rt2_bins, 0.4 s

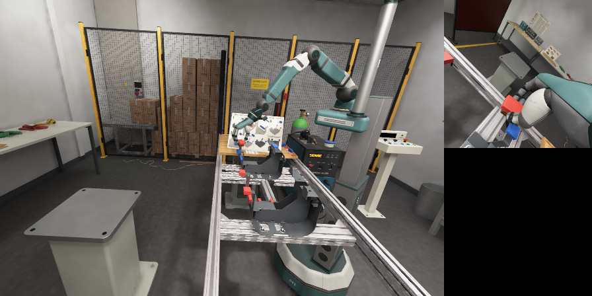R 371 557 200, -4 3 -100, 57 82 0, 25, tips 15 26 124, 22 65 126, 4 67 125. Base. Camera -320 1325 517, 70 -63 -34, -65 -75 5

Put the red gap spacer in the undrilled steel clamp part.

0 60 154 137 129 129 157 228 128 128 128 128 128 128 128 128 128 128 128 128
